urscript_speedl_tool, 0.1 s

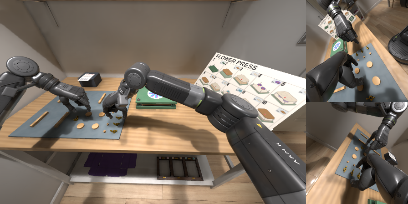R -155 337 297, -2 100 -1, -99 -2 13, 27, tips 15 18 124, 15 76 125, 6 43 74, -10 40 66, -21 39 60. L -329 336 336, 3 100 1, -100 3 -8, 28, tips 15 -17 125, 15 -76 125, 6 -43 74, -10 -40 66, -22 -39 59. Base. Head 0 30. Camera 436, 0 65 76, 100 0 0

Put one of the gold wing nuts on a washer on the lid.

speedl(in_tool([0.048, 0.065, 0.114, -0.02, -0.03, -0.27]), a=5) # right
rq_move(182) # right
set_thumb([0.000, 0.000, 0.000]) # right
set_index([0.000, 0.000, 0.000]) # right
set_middle([0.000, 0.000, 0.000]) # right
set_ring([0.000, 0.000, 0.000]) # right
set_little([0.000, 0.000, 0.000]) # right
speedl(in_tool([0.033, 0.060, 0.000, 0.04, 0.03, 0.26]), a=5) # left
rq_move(182) # left
set_thumb([0.000, 0.000, 0.000]) # left
set_index([0.000, 0.000, 0.000]) # left
set_middle([0.000, 0.000, 0.000]) # left
set_ring([0.000, 0.000, 0.000]) # left
set_little([0.000, 0.000, 0.000]) # left
set_base([0.000, 0.000, 0.00])
set_head([0.00, 0.00])
